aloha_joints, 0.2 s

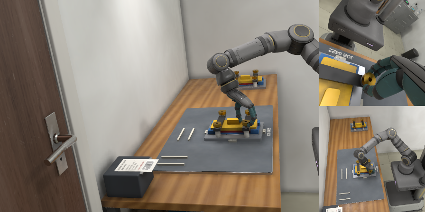R joints 52 51 81 94 -26 93 -115, 407 44 841, 13 -10 -99, -86 48 -17, 23, tips 12 31 103, 20 67 105, 6 67 105. Torso joints 390. Base. Camera 285 1287 1338, 30 -90 -31, -95 -27 -14
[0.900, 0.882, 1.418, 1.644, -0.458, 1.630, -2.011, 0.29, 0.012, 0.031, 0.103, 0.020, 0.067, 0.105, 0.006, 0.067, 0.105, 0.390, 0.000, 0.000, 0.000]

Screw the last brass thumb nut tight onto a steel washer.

[0.899, 0.884, 1.415, 1.647, -0.460, 1.627, -2.011, 0.10, 0.013, 0.043, 0.098, 0.019, 0.060, 0.104, 0.006, 0.061, 0.104, 0.390, 0.000, 0.000, 0.000]
